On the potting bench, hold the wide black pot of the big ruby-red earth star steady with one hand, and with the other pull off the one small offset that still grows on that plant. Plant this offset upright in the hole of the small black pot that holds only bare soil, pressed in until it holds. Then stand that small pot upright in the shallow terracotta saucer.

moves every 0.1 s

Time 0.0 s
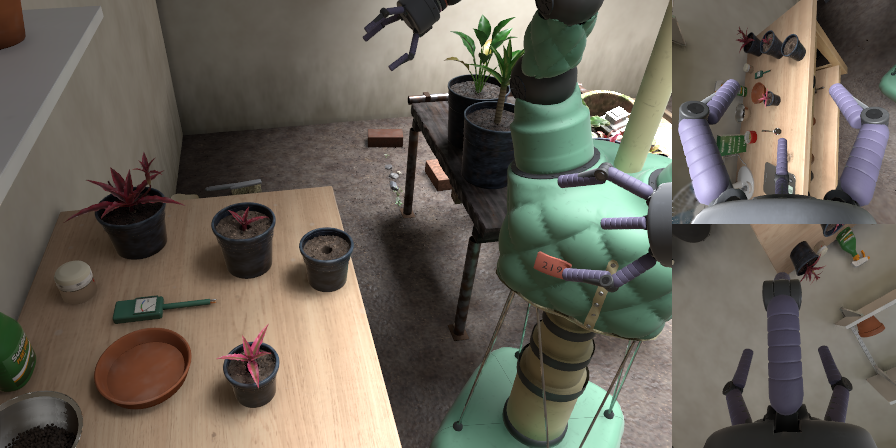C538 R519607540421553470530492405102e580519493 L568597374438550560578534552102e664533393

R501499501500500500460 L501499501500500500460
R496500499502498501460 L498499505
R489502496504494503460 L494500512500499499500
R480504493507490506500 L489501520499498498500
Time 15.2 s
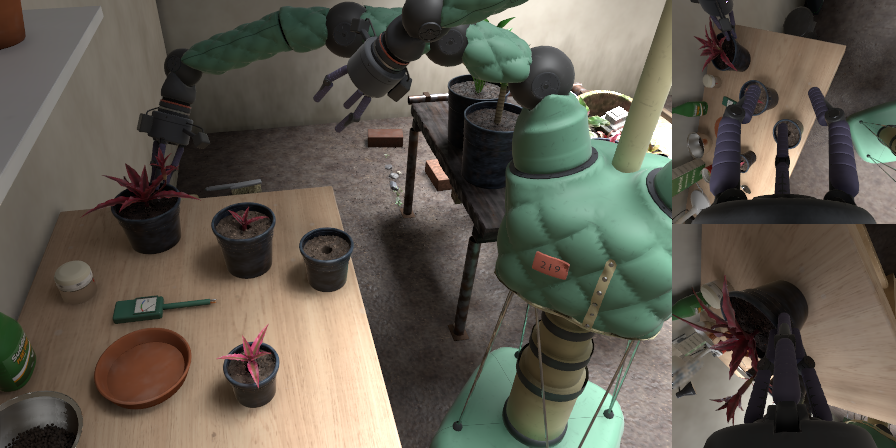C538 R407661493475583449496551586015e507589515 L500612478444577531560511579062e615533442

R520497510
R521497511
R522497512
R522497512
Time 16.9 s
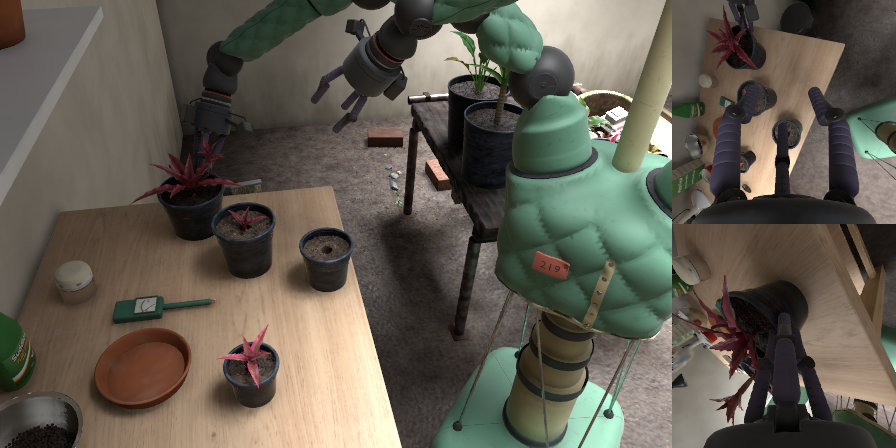C538 R426661503476583449495551586015e518569523 L499613479446579530561511579062e613534443

R533497507499496500500 L495506510497501495500
R536497508499496500500 L494507511497501494500
R537497508499497500500 L493507512497501494500
R537497508499497500500 L493507512496501494500
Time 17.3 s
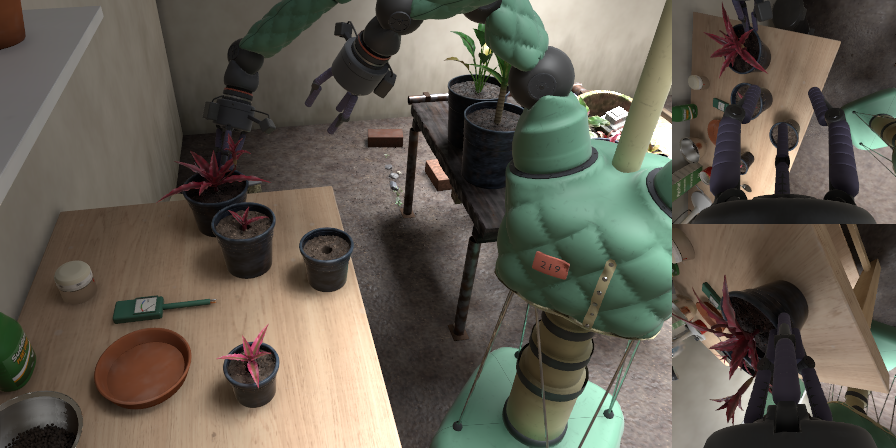C538 R439661507478583448491551585015e524562525 L496616483453584527563510577062e608539447

R538497506499496500500 L493508512496501494500
R538497505499496500500 L493508513496501494500
R538497505499496500500 L493508513496501494500
R538497504499497500500 L493508513496502494500
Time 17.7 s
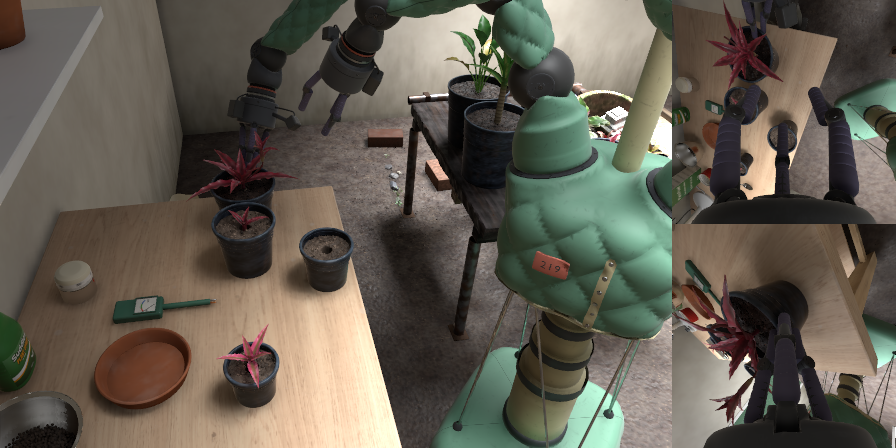C538 R453661508480583447488551585015e531555526 L493620488461589523565508576062e601545452

R538497503499497500500 L493507512496502494500
R538497503499496500500 L493508511496501494500
R535497503 L494506510497501495500
R532497503498496500500 L495506510497501495500
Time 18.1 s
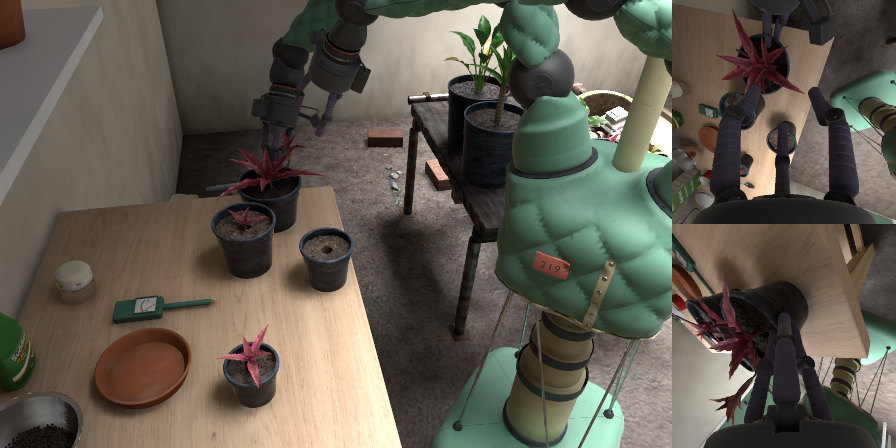C538 R464661509482583447485551585015e537550527 L490623491468592520566507575062e594553457

R525497503 L496504509497501496500
R519497502499497500500 L497505508498501496500
R511497501
hold
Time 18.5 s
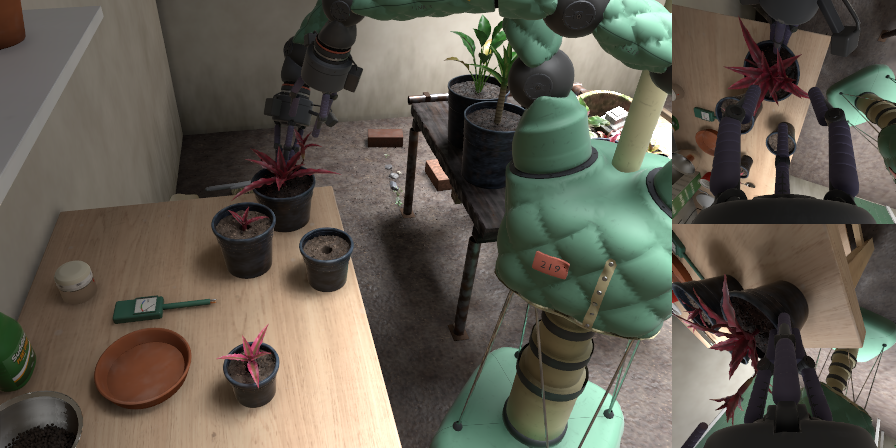C538 R471661510483582446482551584015e541548527 L488625494473595518568505574062e590561461

hold
L502498500
hold
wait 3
L503498500
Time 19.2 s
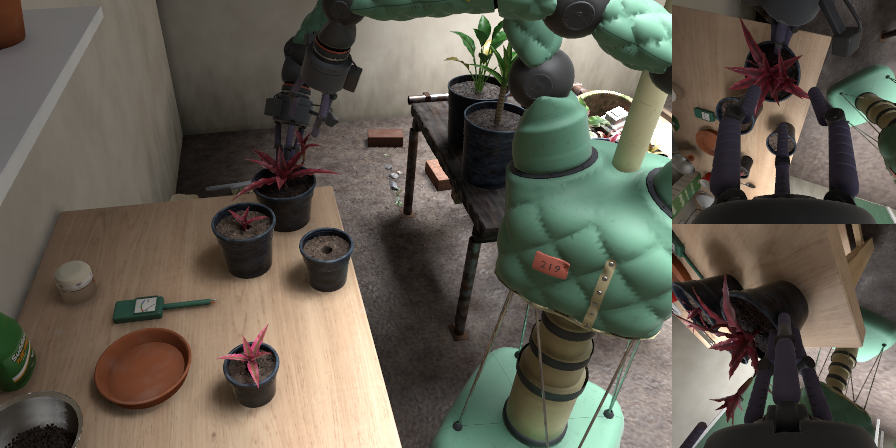C538 R471661510483583446482551584015e541548527 L488625494473594518568505574062e590561461

hold
hold
L503498500499500500500
hold
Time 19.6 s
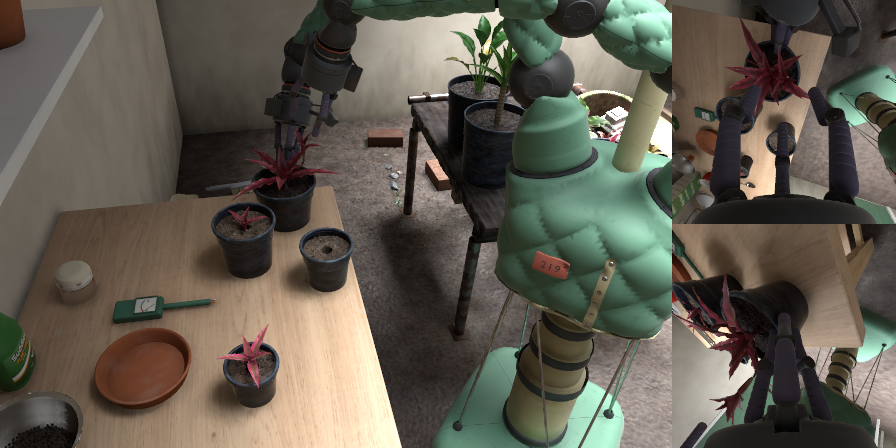C538 R471661510483583446482551584015e541548527 L488625494473594518568505574062e590561461

hold
hold
R502498500 L501503501501499500500
L499508503501498500500
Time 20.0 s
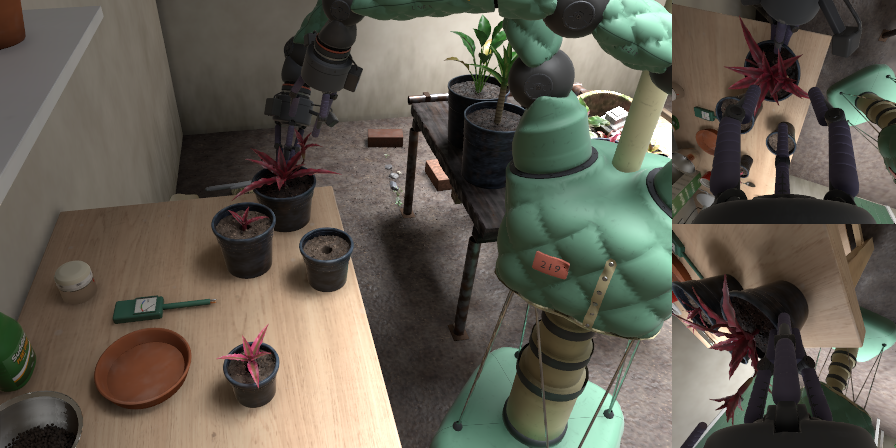C538 R471661510483583446482551584015e541548527 L488625494473595518567505574062e590561461

L497514504502497499500
L495516505
R502499500 L495517504501498499500
L496517504501498500500
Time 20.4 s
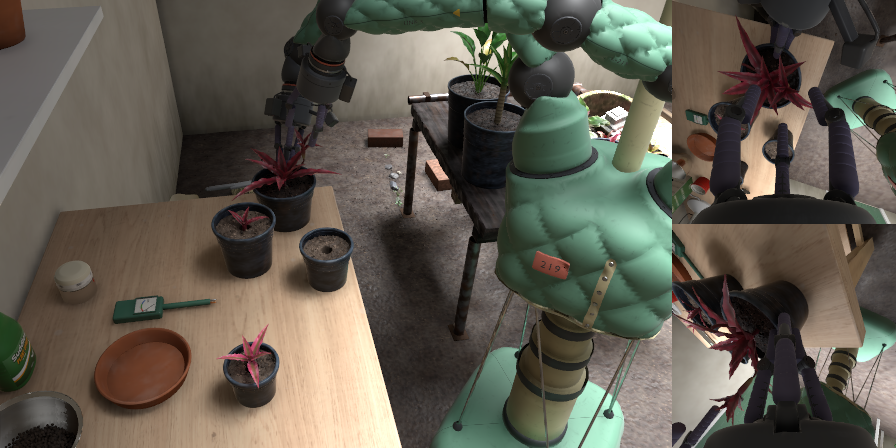C538 R471661510483582446482551584015e541548527 L485632496474595519565503576062e587567462

L497515503
L498514503
L499512503
L499510503
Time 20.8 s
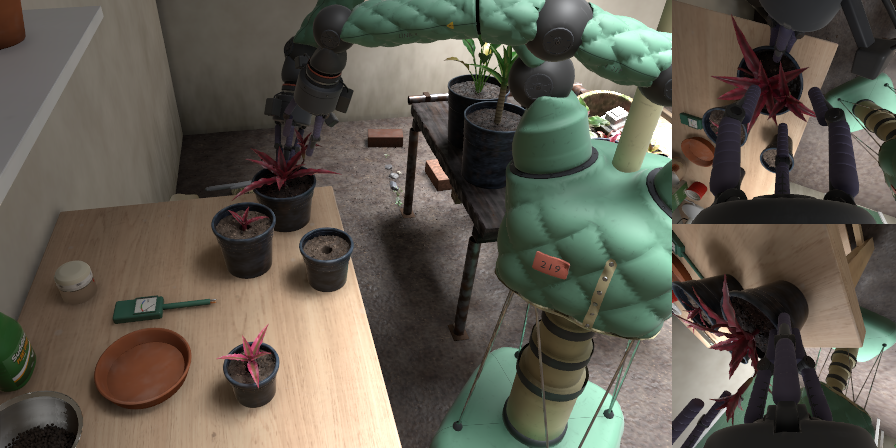C538 R471661510483582446482551584015e541548527 L484637497473594519564503577062e585571463

L500508502
L500506502
hold
hold
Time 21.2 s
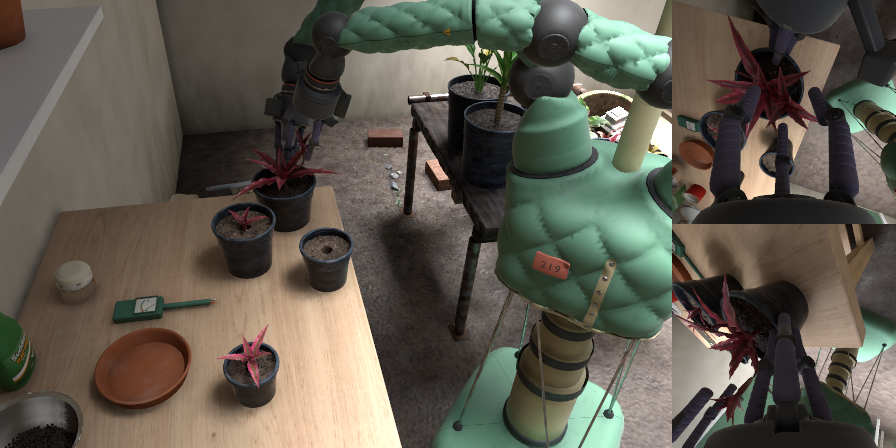C538 R471661510483582446482551584015e541548527 L483640497473594519564503577062e584573463

hold
L503498500500500500460
L503498500500500500460
L502499500500500500460
L502499500
hold
L503498500500500500460
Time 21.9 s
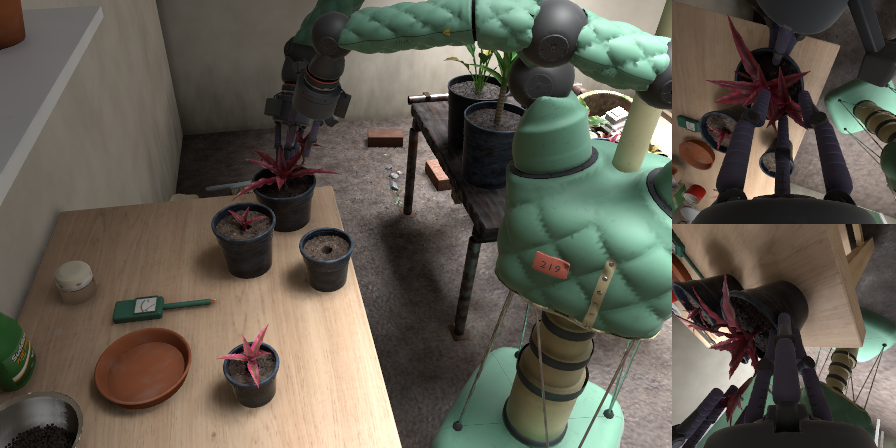C538 R471661510483582446482551584015e541548527 L483640497473594519564503577029e584574464

L503498500500500500474
hold
hold
L502498500
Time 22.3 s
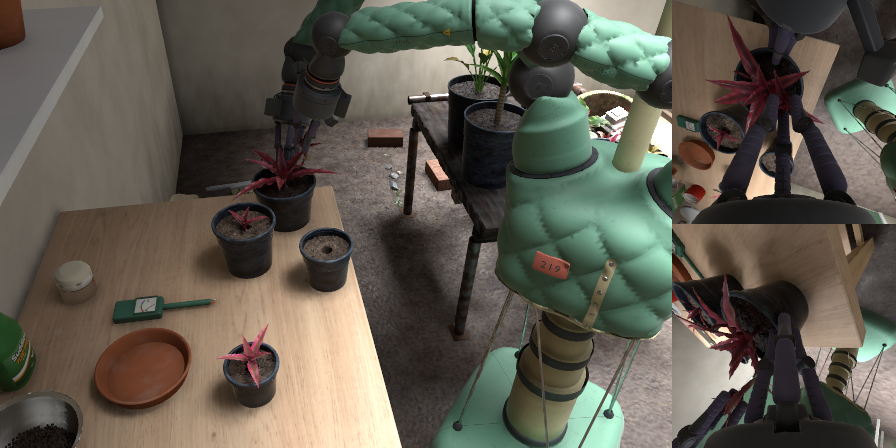C538 R471661510483582446482551584015e541548527 L483640497474595519564502577016e584573464

hold
hold
L502499500500500500495
hold
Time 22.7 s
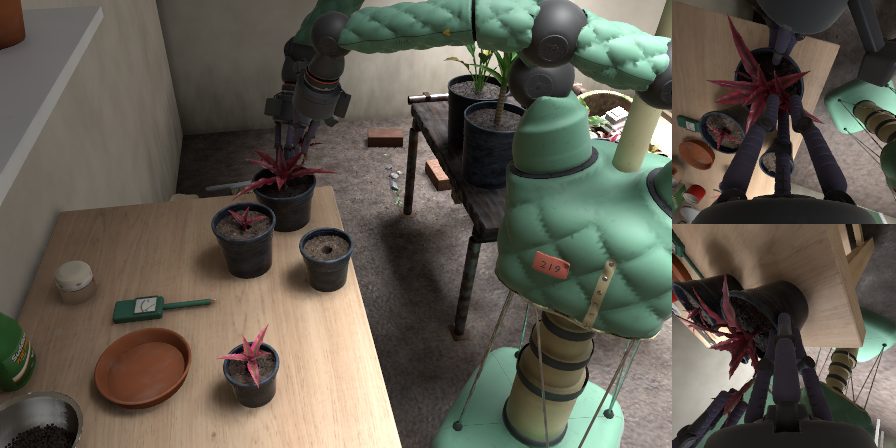C538 R471661510483582446482551584015e541548527 L483640497474595519564502577016e584574464

hold
hold
L503496500
L503494500
L503493500
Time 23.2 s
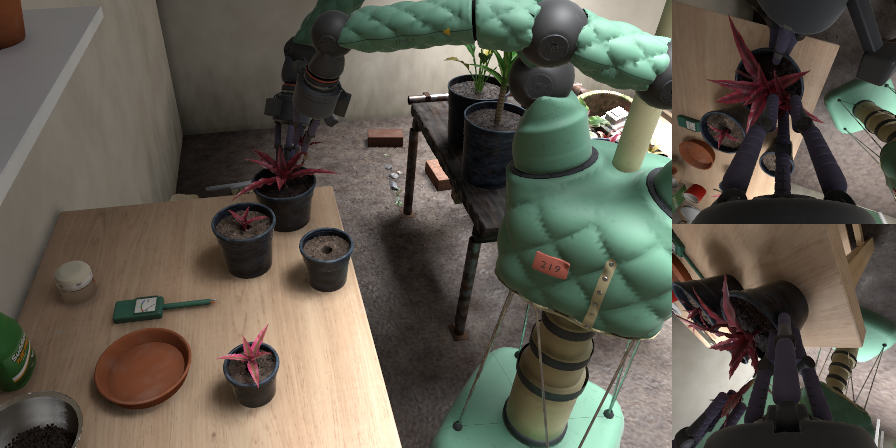C538 R471661510483582446482551584015e541548527 L483639497474595519564502577016e584574464

L503493500
L503492501
L503491501
L503492501
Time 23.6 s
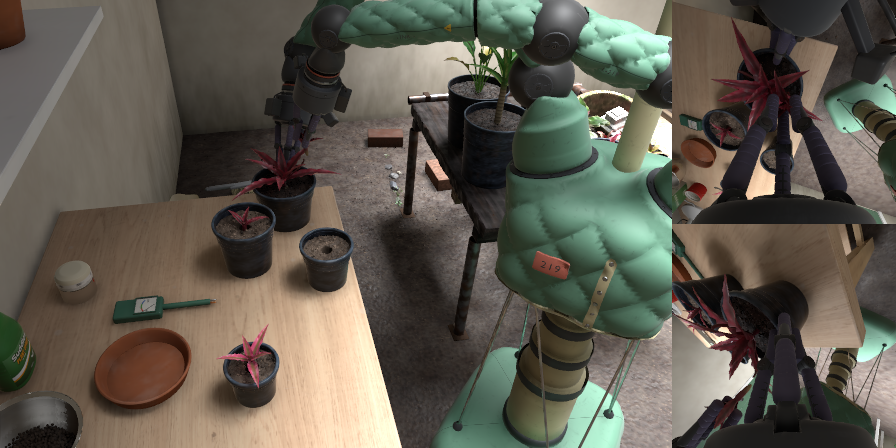C538 R471661510483582446482551584015e541548527 L483637498474595519564502577016e585573464

L503493500
hold
hold
hold
R501499500499501500500 L503494498500500501500
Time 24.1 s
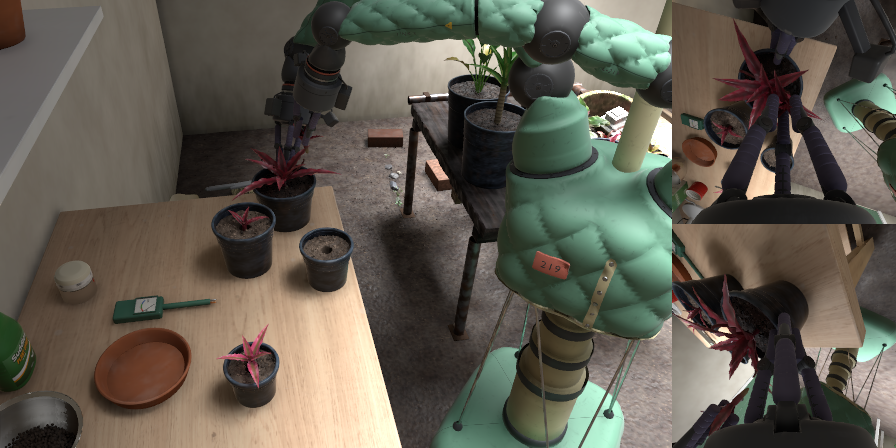C538 R471661510483582446482551584015e541548527 L484636497474595519564502577016e585572464

R500498499 L504489494500501502500
R497498499499502500500 L505485488501501503500
R493497499499502500500 L506485482501501503500
R485497498499503500500 L507488474501501503500
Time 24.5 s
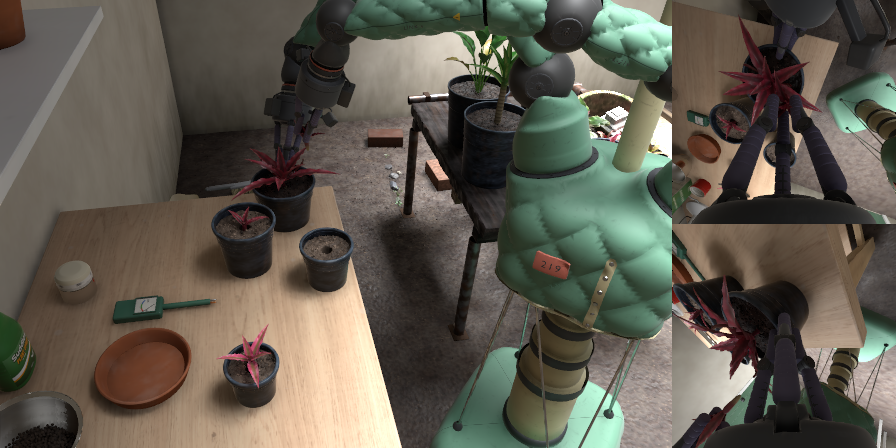C538 R470661510483582446483552584015e540548527 L485632494471594520565504576016e587566460

R478497497499503500500 L509492469501502503500
R472497497499504500500 L510498465501502503500
R467497498 L511503462500502503500
R464497498499503500500 L511508460500501503500
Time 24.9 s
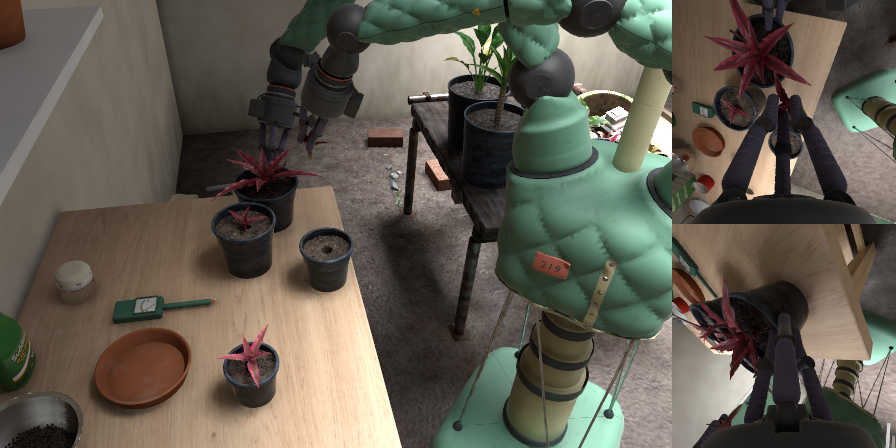C538 R462661509481582447486552585015e535552527 L487631484468592522566505575016e592557452

R463497497499503500500 L511511460500501503500
R462497495499504501500 L511512459501501503500
R462497495499504501500 L511513459501502503500
R461497493 L512513459501502503500
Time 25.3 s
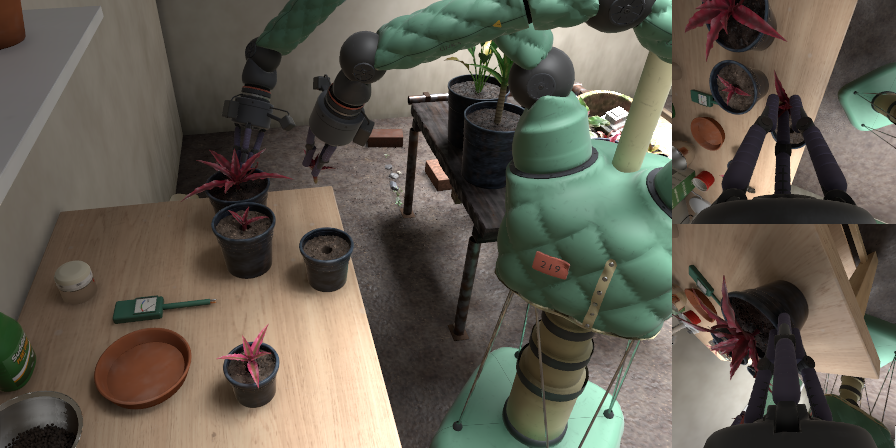C538 R446661508479583448490551585015e528558526 L491636467465591523567507574016e595553442

R460497492499503501500 L511514460500502503500
R459497491499503501500 L510515463500501503500
R459497489499504501500 L509515467501501503500
R461497488 L509516471501501503500
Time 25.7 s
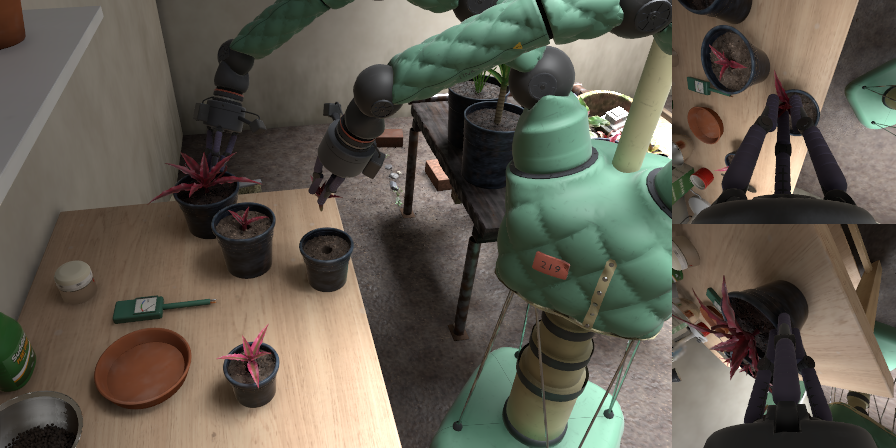C538 R431661504478583448493551586015e520566524 L494642453462589525569509572016e598552433

R462497486499503501500 L508516476501501503500
R465497484499503501500 L506516481500501503500
R466497482499504501500 L505516486500501503500
R468497481 L503512491
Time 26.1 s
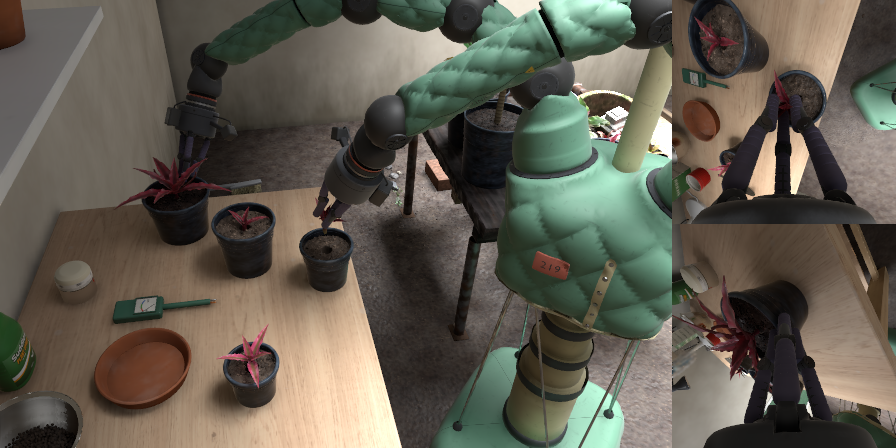C538 R419661499477583449495551586015e513576520 L496647446459588526569511571016e599553427

R469497481499503501500 L503509495
R471497481498503502500 L502505497
R474497483498503502500
R480497486499503501500
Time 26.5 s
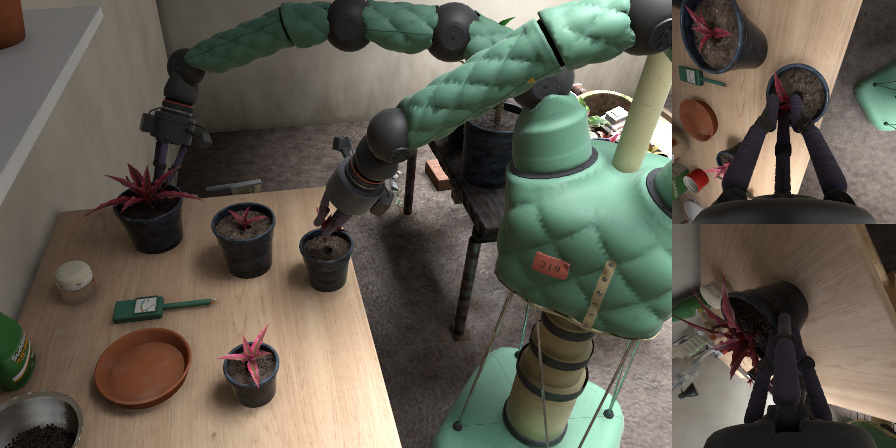C538 R407661492474583450498552586015e507588515 L496651444458587526569512571016e598554426

R486497490499502501500
R493497495 L502498501
hold
R501497499499501501500
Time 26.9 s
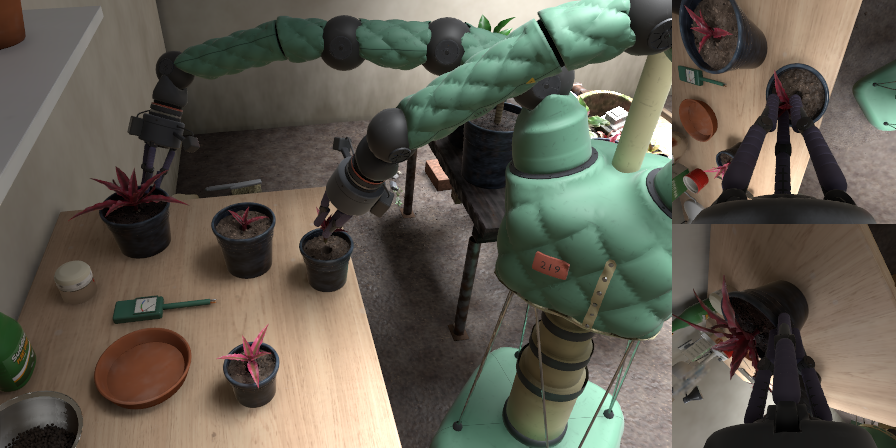C538 R402661489473583450500552586015e505594512 L496651444458587526569512571016e598554426

hold
L502498500
R503497500499500501519
hold
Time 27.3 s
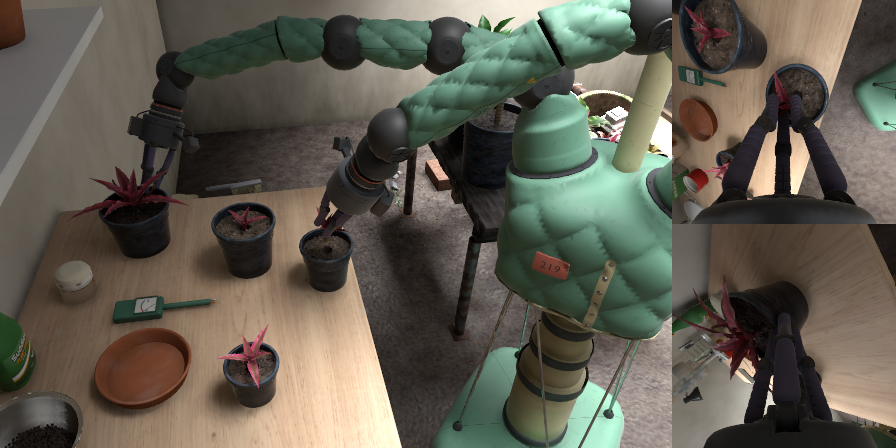C538 R402661489473583450500552586015e505594512 L496651444458587526569512571016e598554426

hold
hold
hold
hold
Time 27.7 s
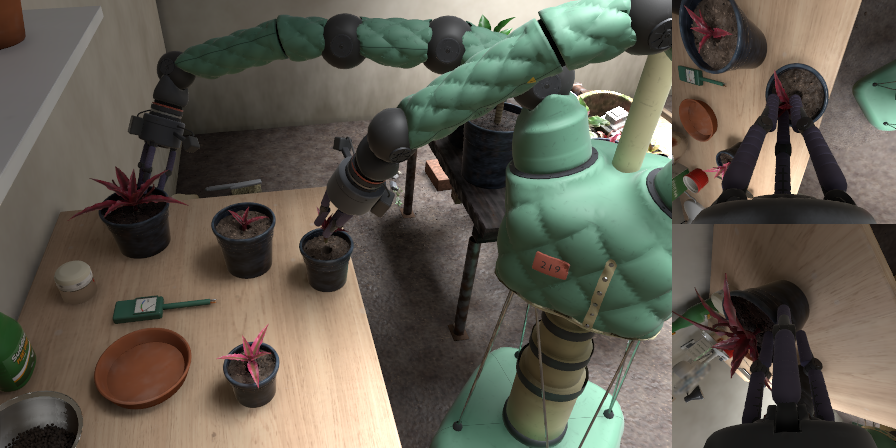C538 R402661489473582450500552585034e505593513 L496651444458587526569512571016e598554426

hold
R503498500
R503497500
R505493503
R507489507
R511483512
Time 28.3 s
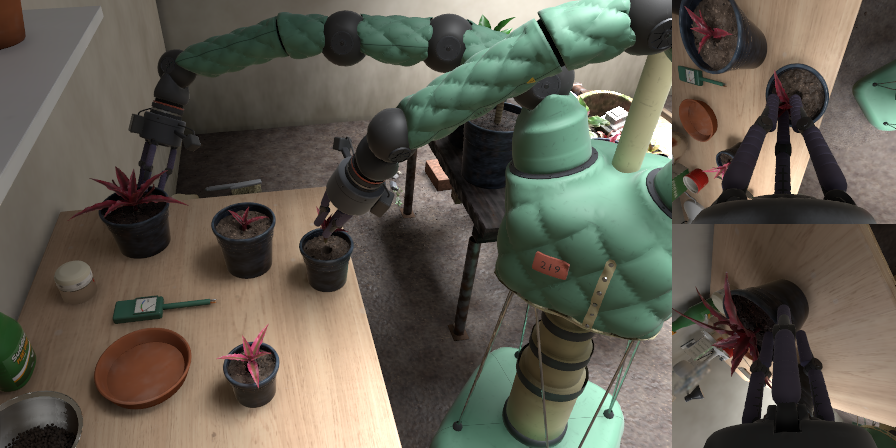C538 R403660490472582450500552585034e506591513 L496651444458587526569512571016e598554426

R516481513499499499500
R525481512499497498500
R535483509498494496500
R547486504496491495500
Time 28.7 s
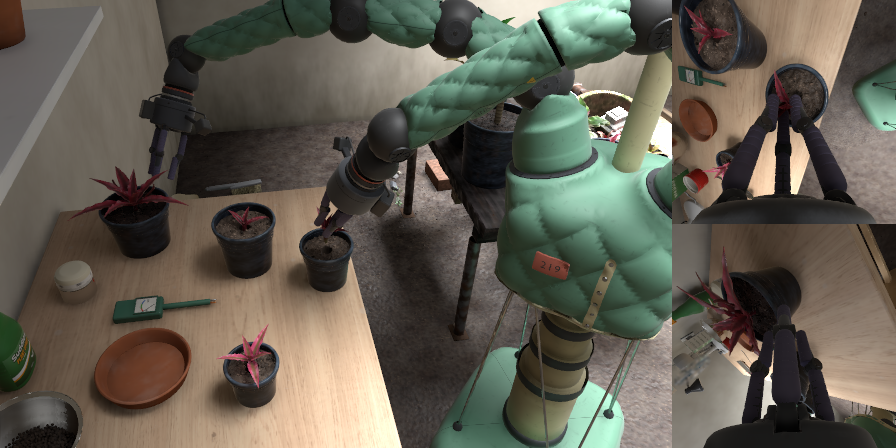C538 R410654494476582448498553585034e510581517 L496651444458587526569512571016e598554426

R557488500495488493500
R563490498494487492500
R565491496494486492500
R564493491494485492500
